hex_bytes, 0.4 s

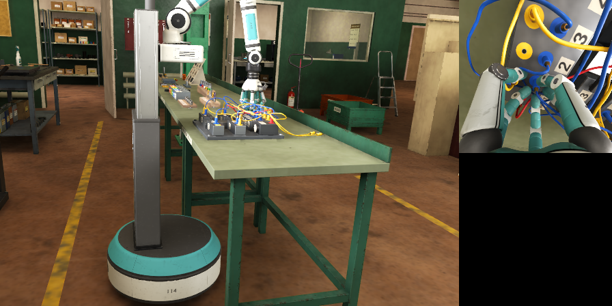R 124 302 1975, 0 100 0, -95 0 32, 38, tips 0 -36 146, 16 -5 147, 13 17 146, -13 19 146, -15 -5 147. Base. Camera 1259, 1 26 96, 100 -4 0

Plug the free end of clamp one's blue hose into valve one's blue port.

8047DF63080080387FBE48008008008008008008008008008008008008008008008047FE800
